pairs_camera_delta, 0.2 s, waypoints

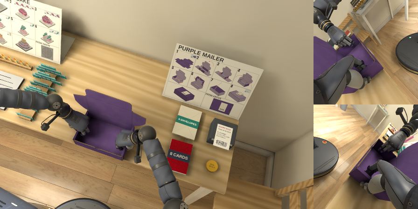R -146 203 1261, -1 45 89, -98 -18 7, 5, tips 15 35 124, 23 56 124, 6 54 123, -10 44 55, -22 42 51. L -360 126 1278, -12 40 91, -90 -43 7, 6, tips 15 -37 124, 23 -59 124, 6 -57 123, -10 -43 54, -22 -42 50. Base. Camera 1265, 9 -44 -89

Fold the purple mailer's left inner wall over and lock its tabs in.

R: position x=-1 y=+2 z=-2 rotation rx=-0.4 ry=-0.2 rz=+0.1 grip=-5 thumb thumb_x=+2 thumb_y=+13 thumb_z=-4 index index_x=-1 index_y=-5 index_z=-2 middle middle_x=+0 middle_y=-3 middle_z=-1 ring ring_x=+0 ring_y=+0 ring_z=+1 little little_x=+1 little_y=+0 little_z=+0 | L: position x=-4 y=+4 z=-1 rotation rx=-1.2 ry=-0.6 rz=+0.1 grip=-6 thumb thumb_x=+1 thumb_y=-12 thumb_z=-5 index index_x=+0 index_y=+3 index_z=-1 middle middle_x=+0 middle_y=+2 middle_z=+0 ring ring_x=+0 ring_y=+0 ring_z=+2 little little_x=+1 little_y=+0 little_z=+0 | base forward=+0 left=+0 turn_left=+0.0
